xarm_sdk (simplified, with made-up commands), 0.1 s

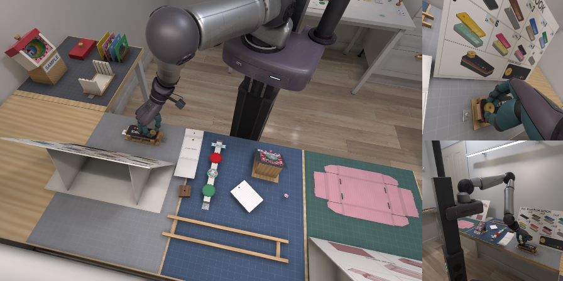R 358 -264 912, 0 0 -100, 95 -32 0, 16, tips 16 31 124, 24 62 125, 6 62 125, -9 40 58, -21 40 53. Base. Camera 712 164 1644, -50 -24 -83, -49 87 4
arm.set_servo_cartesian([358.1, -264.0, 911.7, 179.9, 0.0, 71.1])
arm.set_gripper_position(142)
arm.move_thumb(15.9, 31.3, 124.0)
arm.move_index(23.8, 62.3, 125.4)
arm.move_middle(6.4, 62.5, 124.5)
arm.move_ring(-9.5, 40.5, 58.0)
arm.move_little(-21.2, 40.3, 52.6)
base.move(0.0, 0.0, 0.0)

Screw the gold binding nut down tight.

arm.set_servo_cartesian([356.9, -263.1, 911.3, 180.0, 0.1, 39.1])
arm.set_gripper_position(8)
arm.move_thumb(15.8, 43.3, 121.0)
arm.move_index(22.8, 56.6, 123.5)
arm.move_middle(6.3, 58.8, 123.2)
arm.move_ring(-9.5, 41.2, 56.5)
arm.move_little(-21.0, 40.4, 52.1)
base.move(0.0, -0.2, 0.0)
